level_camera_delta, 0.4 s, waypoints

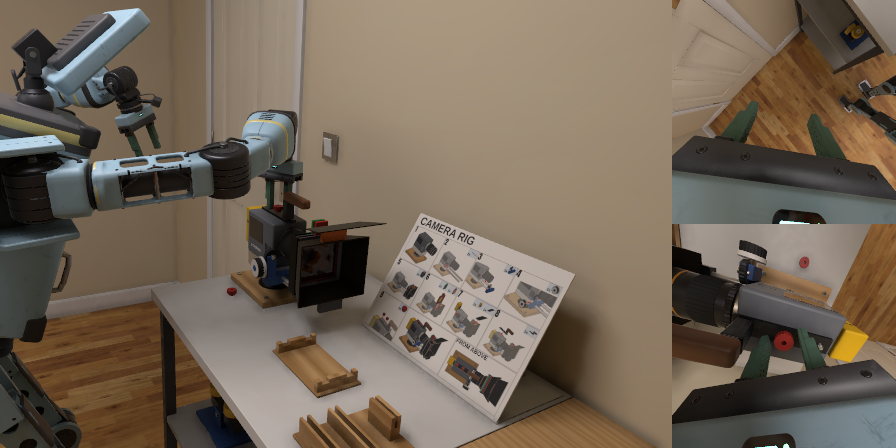R -125 380 1378, 0 100 0, -88 0 47, 39. L -540 304 1646, 28 94 17, -35 27 -90, 70. Base. Camera 1474, 2 29 96, 100 -6 0

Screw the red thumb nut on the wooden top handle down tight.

R500500500500501500463 B500500500
